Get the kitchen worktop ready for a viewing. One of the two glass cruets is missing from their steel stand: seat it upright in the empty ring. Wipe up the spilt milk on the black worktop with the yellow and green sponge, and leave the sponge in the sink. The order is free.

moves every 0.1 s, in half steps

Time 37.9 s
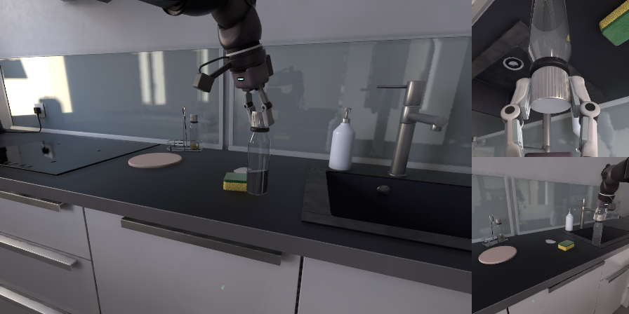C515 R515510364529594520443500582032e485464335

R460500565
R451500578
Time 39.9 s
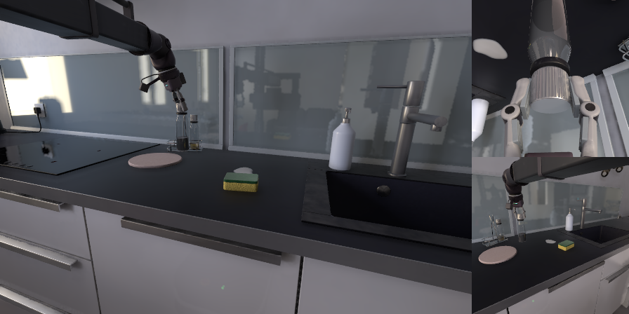C515 R458510453528594521442500581032e439464419

R449500582
R446500583500498500500
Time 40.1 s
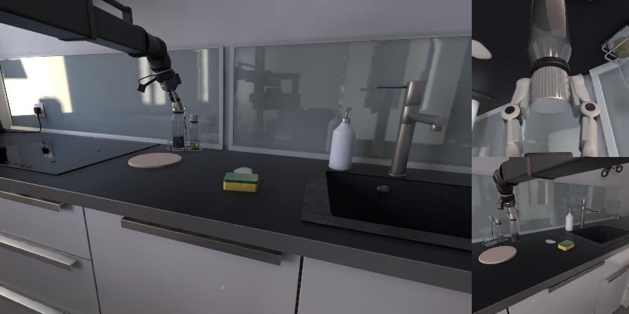C515 R451510465528594521441500581032e434464428

R446500583
R448500584
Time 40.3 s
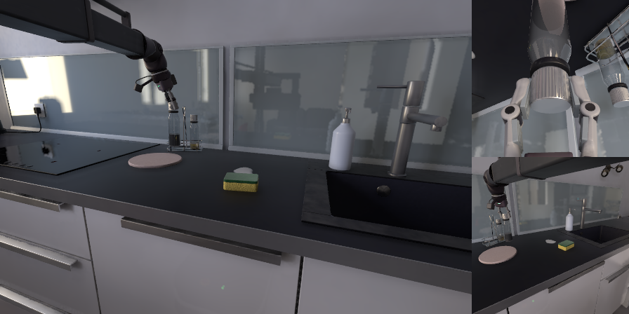C515 R446510472528594521441500581032e429464437

R454500585
R457500588
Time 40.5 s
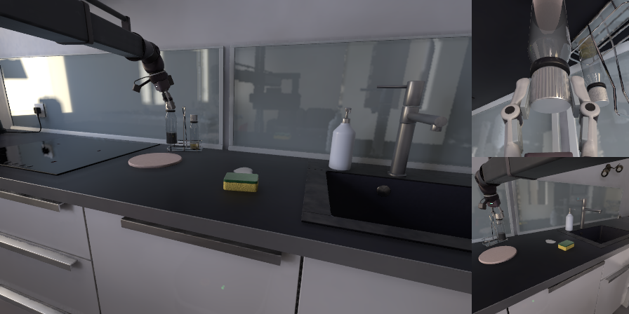C515 R440510484528594521441500581032e425464446

R464500592
R472500593500498500500
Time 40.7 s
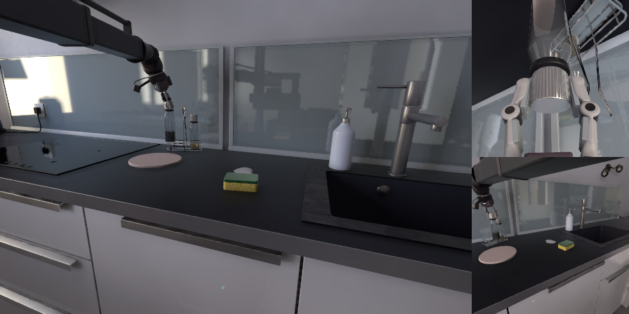C515 R436510494528594521441500581032e421464457

R485500595
R492500594
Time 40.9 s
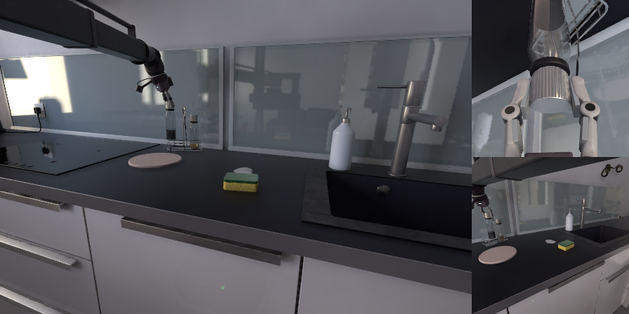C515 R434510505528594520440500580032e419464468

R497500583503498499500
R500500569
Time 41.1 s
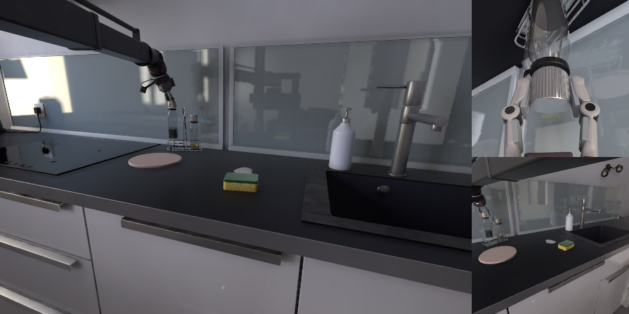C515 R434510514528594521440500580032e419464477

R501498547
R501498530
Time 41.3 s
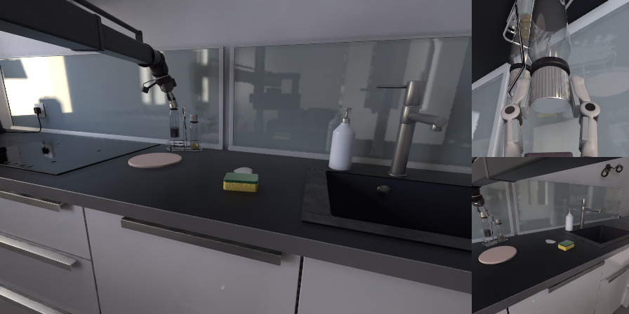C515 R434510519528593522440500580032e419464483

R500498513
hold
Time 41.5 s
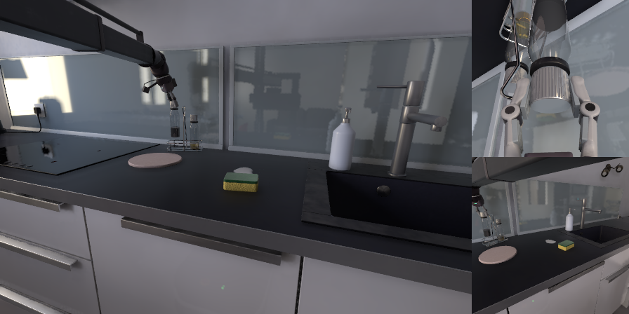C515 R434510520528593522440500580032e419464484

hold
hold
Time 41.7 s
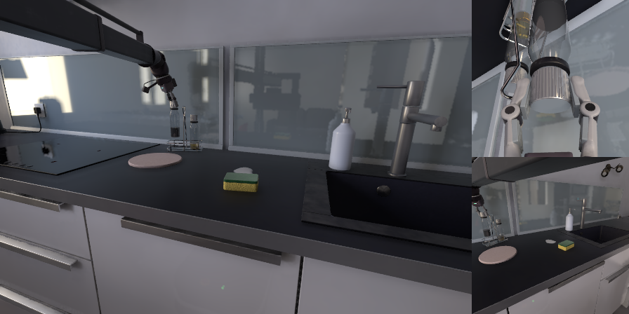C515 R434510520528593522440500580032e419464484

R503498495
R504498491
